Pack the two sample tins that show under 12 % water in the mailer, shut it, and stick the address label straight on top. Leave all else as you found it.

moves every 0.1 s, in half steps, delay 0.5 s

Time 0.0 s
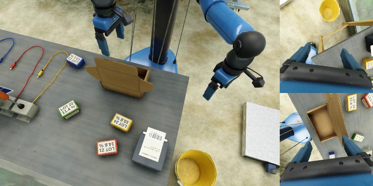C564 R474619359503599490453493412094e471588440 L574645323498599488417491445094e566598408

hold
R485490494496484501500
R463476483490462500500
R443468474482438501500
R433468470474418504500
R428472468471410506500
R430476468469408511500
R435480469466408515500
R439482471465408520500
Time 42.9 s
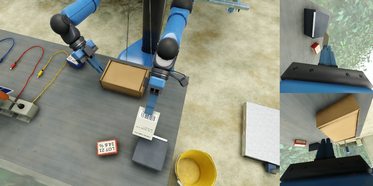C564 R456652353552577462558500581003e446621451 L505638301473555421483417448000e546622421

L453510615
L453510607
L463510585
L473508560
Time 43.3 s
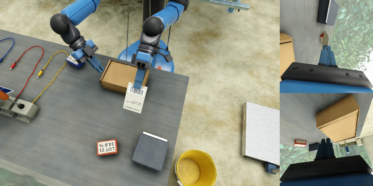C564 R456652353552577463558500581003e446621451 L495639327474555421483417447000e547630440

L485506531
L495502510
hold
hold
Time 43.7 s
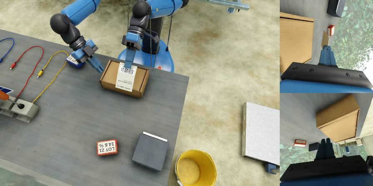C564 R456652353552577462558500581003e446620451 L485641351475554420484416448000e551634455

L500520500
L500540500
L502542504
L503534508
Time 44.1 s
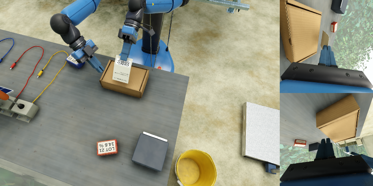C564 R456652353552577462558500581003e446621451 L481642360475554420484416448000e552635458

L505532514
R504500498 L504534520
R529506492 L504536520
R555514484 L505538514
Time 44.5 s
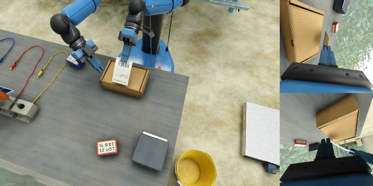C564 R456652353552577462558500581003e446621451 L481647359475555420484416448000e553635459

R572518478 L505538508
R576520474 L504534504
R570528478 L500518502
R555536484 L500506502
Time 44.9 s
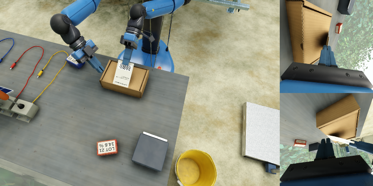C564 R456652353552577462558500581003e446620451 L482654362475554420484416448000e556635462

R533538491
R512534497 L500498500500500500510
R502518500 L500496500500500500509
R500510502
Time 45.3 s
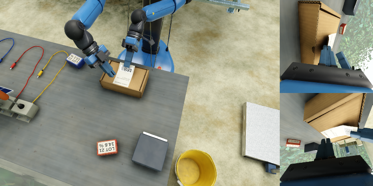C564 R471656348552577463558500581003e452620449 L483662365475554420484416448000e558635464

hold
hold
hold
hold
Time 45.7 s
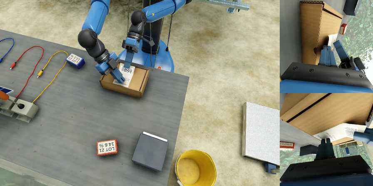C564 R479664345552577462558500581003e455619447 L483663365475554420483416448000e558635464

hold
hold
L505486516
L511472535502500500511
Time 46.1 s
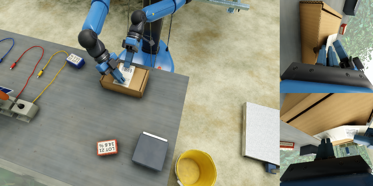C564 R479664345552576462558501581003e455619447 L483663365475554420484416448009e558635464

L517468541
R498508500 L523464536506502500540
R504492506 L541458519520504502540
R507478517500500500500 L560452499534506505540
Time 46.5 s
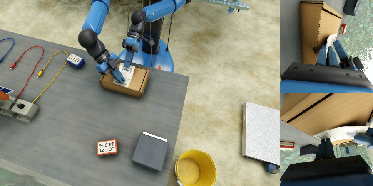C564 R479664345552576462558501581003e455619447 L483663365475554420484416448009e558635464

R511482535 L570450482538508503540
R516500549 L570450476534508501540
R511518537 L558458477524504498538
R503526514 L542470481514502497500
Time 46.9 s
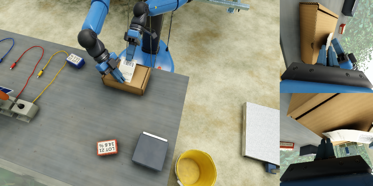C564 R479664346552577463558500581003e455620448 L488655373474558423484418445009e564635468

R500520502 L521484488508500499500
R500506500
R501492508 L502502498500500500500
R507478519
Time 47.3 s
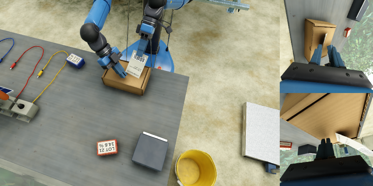C564 R482662354552577463558500581003e456624456 L502644369469575441482435427044e559635463

R513482537
R516500551
R511518537
R503526512 L500498500
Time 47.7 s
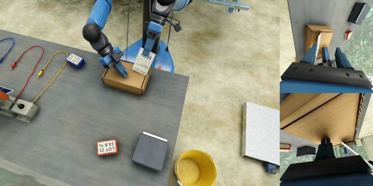C564 R482664355553576462558500581003e456625456 L506641367469578445481438424061e558635460

R500520500
hold
hold
hold
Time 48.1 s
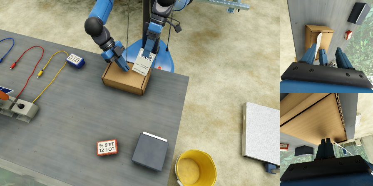C564 R484662362552576463558500581003e457628463 L506642367469578445481438424061e558635460

hold
L498502496
hold
hold
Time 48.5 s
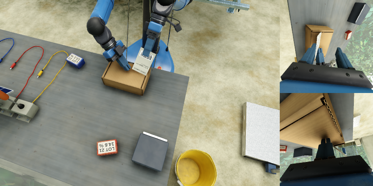C564 R485665364553576462558500581003e457629465 L506641367469578445481438424061e558635460

hold
R498484500502500500505
R494456502500500500540
R477430510498500496540
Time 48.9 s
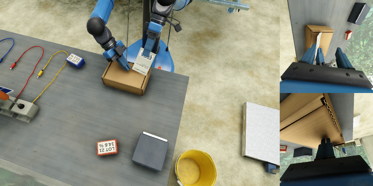C564 R485665364553576462558500581003e457629465 L506642367469578445481438424061e558635460

R458420525496500494540
R437414537498500496540
R422414546502498502540
R431430539502498504533
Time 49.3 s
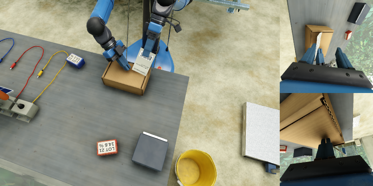C564 R485663364553576463558500581003e457629465 L506642367469578445481438424061e558635460

R452452528504500504500
R475476514
hold
hold
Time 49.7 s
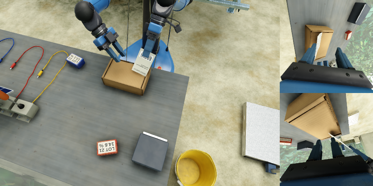C564 R476647369555574461558500581037e454629466 L506642367469578445481438424061e558635460

hold
hold
hold
L502504504500500500476
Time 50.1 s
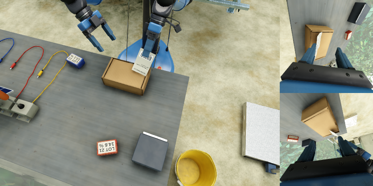C564 R464635375553576463558500581070e450629466 L506642367469578445481438424061e558635460

L503506508500500500460
R500498502 L503508512500500500460
L503508512500500500460
L503508512500500500460
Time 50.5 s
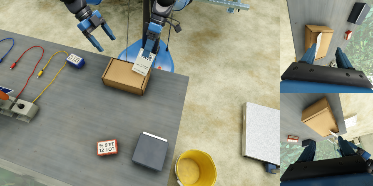C564 R464636375553576463558500582070e450628465 L506642367469578445481438424061e558635460

L501508510
hold
hold
L500500500500500500491
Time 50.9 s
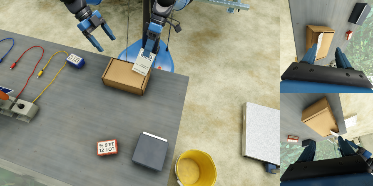C564 R464635375553576463558500582070e450628465 L507643368469578445481438424050e559635462

hold
R500500500
hold
hold
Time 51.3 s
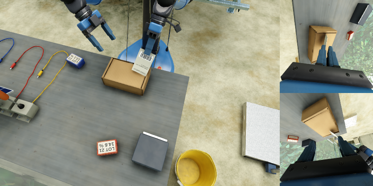C564 R464635375553576463558500582070e450628465 L507645370469578445481438424009e560635464

L500498500
hold
R498510494500496502460 L500488498
R495530484500488502500 L499468492
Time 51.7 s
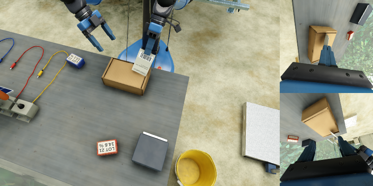C564 R464635375553576463558500582070e450628465 L507645370469578445481438424000e560635464

R492550473500478500460 L485464487492496499500
R489564467500470500500 L463474483476492496500
R490560469500470500460 L437490481462488493500
R492546477500480500465 L415508483459484491500
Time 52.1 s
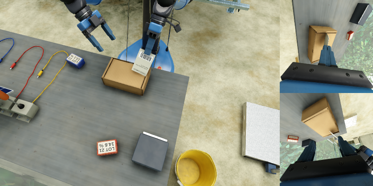C564 R464636375553576463558500582070e450628465 L507644370469578445480438424000e560635464

R493528485498490500500 L415516489463488491500
R496512494 L430514492474494494500
R500502500500500502500 L456510496488496497500
L482506499496498500500
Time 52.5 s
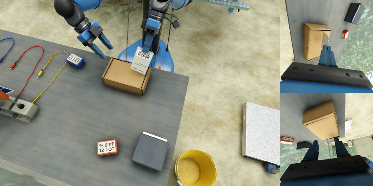C564 R463646370558577472544500590042e448626460 L503638368472573438482432429000e558635461

hold
hold
hold
hold
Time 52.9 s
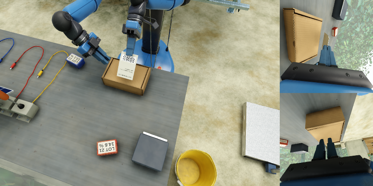C564 R461653366561576477535500594004e447623455 L485641364483555418483417447000e553635460

hold
hold
hold
L502498502
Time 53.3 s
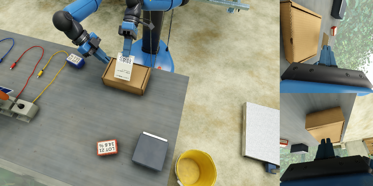C564 R462653366560577478535500594004e447623455 L484641364483554418483416448000e553635460

hold
L500498502
hold
hold
L500520500
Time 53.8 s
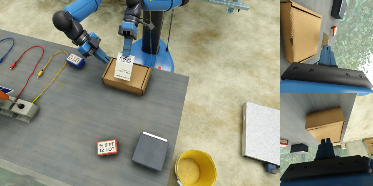C564 R462653366560577477535500594004e447623455 L484641364483554418483416448000e553635460

L500540500500502502500
L502542502
R500498500 L503536508
L505532514
L507532519
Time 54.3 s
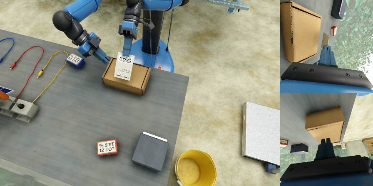C564 R462653366560577477535500594004e447623455 L484642364483554418483416448000e553635460

L507536519
R506500498 L505538514
R531508490 L503538510
R560514481 L502534506
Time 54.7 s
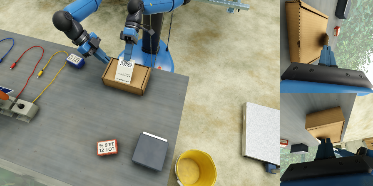C564 R462653366560577478535500594004e447623455 L484651366482554418483416448000e556635462

R576518474 L502520502
R580522472
R568532477
R549540486
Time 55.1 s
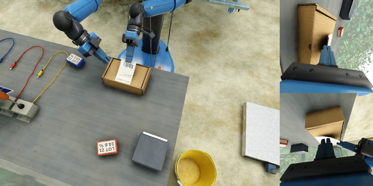C564 R463653366560577477535500594004e447623455 L486659369482554418483416448000e559635465

R527540492
R508532497 L500498502500500500510
R498516500 L500500502500500500509
R498514502
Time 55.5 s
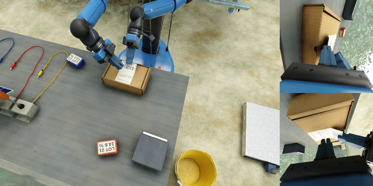C564 R479658360560577478535500594004e453622453 L486662369482554418483416448000e560635465

hold
hold
hold
L498500498
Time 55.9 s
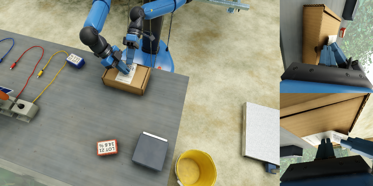C564 R484664359560576477534501594003e455622451 L486663370482554418483416448000e560635465

hold
hold
hold
hold
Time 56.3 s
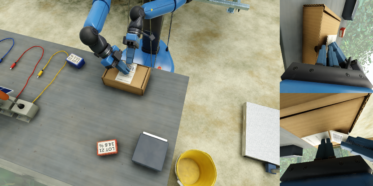C564 R484664359560576477535501594004e455622451 L486662370482554418483416448009e560635465

hold
L498502494
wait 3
R498518502
R498520502
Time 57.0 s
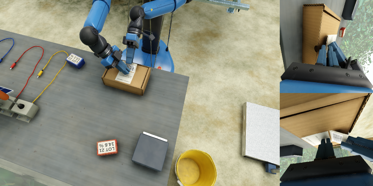C564 R484664359560576477535501594003e455622452 L486662370482554418483416448009e560635465

R498522502 L500494498
L500488498
L500484498
L500484500
L500482504
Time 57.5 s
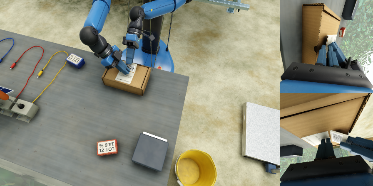C564 R484664359561576477535501594003e455622452 L486662370482554418483416448009e560635465

L503482508
L505484514
L507490517
L505494508
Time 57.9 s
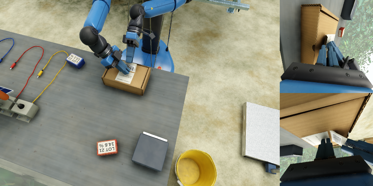C564 R484664359561576476535501594003e455622452 L486659370482554418483416448009e560635465

L500500500
hold
L498502496
hold
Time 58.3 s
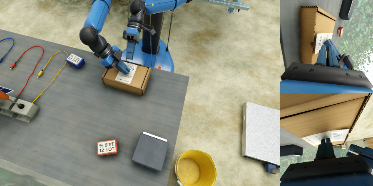C564 R484664359561576476535501594003e455622452 L487655373482554418483416448009e561635466

hold
R496498496 L503490516
R493480487 L511476533500500500540
R487478463 L530472521500502502540
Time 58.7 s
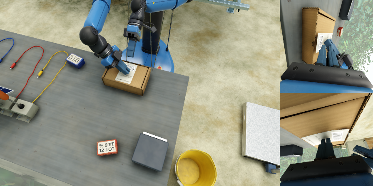C564 R484664359561576476535501594003e455622452 L487654374482554418483416448009e563635467

R482492448 L548470500502502502540
R489516463 L553476486500500500540
R495532488 L548484480498498498532
R498526500 L529490484
R500516504
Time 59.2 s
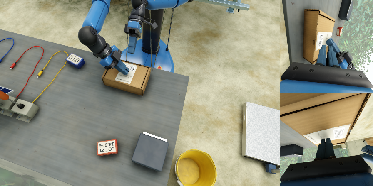C564 R483662356560577477535500594004e455621450 L489651379482554418483416448009e565635469

R503498512
R506478525
R514472545
R523484568
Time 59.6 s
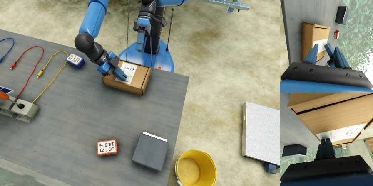C564 R481664350561576477535501594003e453615442 L500646376482554418483416449058e570635473

R526500576
R523512566
R513530537
R503542510
